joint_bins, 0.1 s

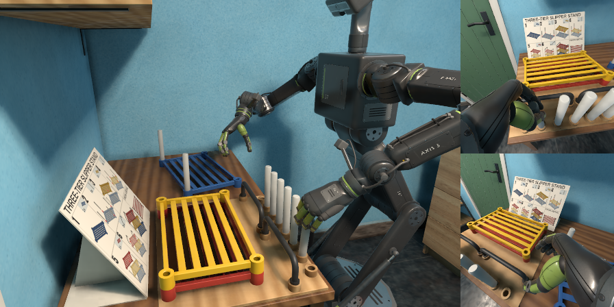R joints 42 41 -52 120 45 -62 66, 446 -41 199, -9 52 -85, 99 16 -1, 76, tips 15 1 125, 21 92 125, 4 92 125, -13 93 121, -28 94 107. L joints 58 98 -92 116 86 -11 35, 376 374 147, 9 -50 -86, -98 -18 0, 6, tips 18 -35 123, 21 -51 124, 4 -61 126, -13 -53 121, -28 -53 110. Torso joints 459. Base. Camera 737 1049 591, -22 -92 -34, -97 24 -2

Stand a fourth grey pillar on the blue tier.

130 120 122 127 131 128 121 201 128 128 128 128 128 128 128 128 128 128 128 128 128 128 128 128 128 128 128 128 128 128 0 128 130 129 128 128 128 128 128 128 128 127 129 128 128 128 128 128 128 128
